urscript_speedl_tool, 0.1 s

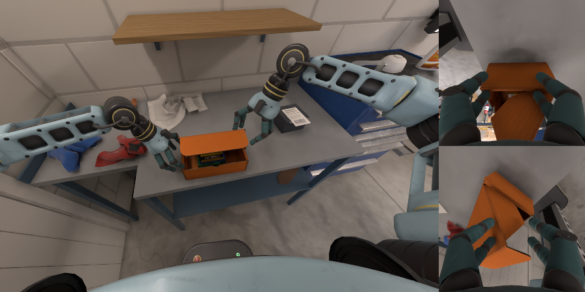R 91 348 328, -36 92 -14, 70 16 -70, 53, tips 18 -35 131, 19 35 131, -19 36 131, -19 -37 131. L -149 432 292, 39 92 6, -14 0 99, 75, tips 19 46 131, 19 -46 131, -19 -46 131, -19 46 131. Base. Head -6 52. Camera 516, 0 79 62, 100 0 0

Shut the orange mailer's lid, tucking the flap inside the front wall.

speedl(in_tool([0.000, 0.017, -0.018, -0.45, -0.11, 0.57]), a=5) # right
rq_move(133) # right
set_thumb([0.000, 0.000, 0.000]) # right
set_index([0.000, 0.000, 0.000]) # right
set_middle([0.000, 0.000, 0.000]) # right
set_ring([0.000, 0.000, 0.000]) # right
speedl(in_tool([0.000, 0.000, 0.000, 0.00, 0.00, 0.00]), a=5) # left
rq_move(82) # left
set_thumb([0.000, 0.000, 0.000]) # left
set_index([0.000, 0.000, 0.000]) # left
set_middle([0.000, 0.000, 0.000]) # left
set_ring([0.000, 0.000, 0.000]) # left
set_base([0.000, 0.000, 0.00])
set_head([0.00, 0.00])
